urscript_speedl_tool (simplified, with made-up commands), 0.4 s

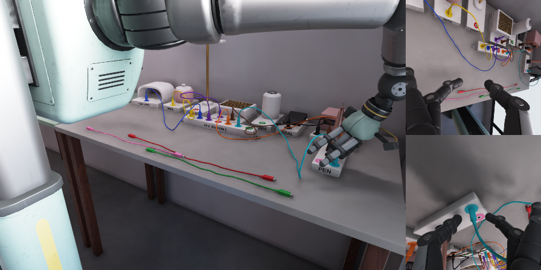R 379 342 655, -30 92 25, -85 -15 -51, 44, tips 0 -31 145, 23 101 130, 0 30 147, -23 102 130. L -276 158 1057, 56 83 1, 73 -48 -48, 40, tips 0 30 145, 23 -103 129, 0 -27 146, -23 -101 131. Base. Camera 1180, 0 39 92, 100 1 0

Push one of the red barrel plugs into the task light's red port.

right: speedl(in_tool([0.001, 0.001, -0.019, 0.00, 0.00, 0.00]), a=5)
right: rq_move(174)
right: set_thumb([0.000, 0.000, 0.000])
right: set_index([0.000, 0.000, 0.000])
right: set_middle([0.000, -0.002, -0.001])
right: set_ring([0.000, 0.000, 0.000])
left: speedl(in_tool([0.000, 0.000, 0.000, 0.00, 0.00, 0.00]), a=5)
left: rq_move(173)
left: set_thumb([0.000, 0.000, 0.000])
left: set_index([0.000, 0.000, 0.000])
left: set_middle([0.000, 0.000, 0.000])
left: set_ring([0.000, 0.000, 0.000])
set_base([0.000, 0.000, 0.000])
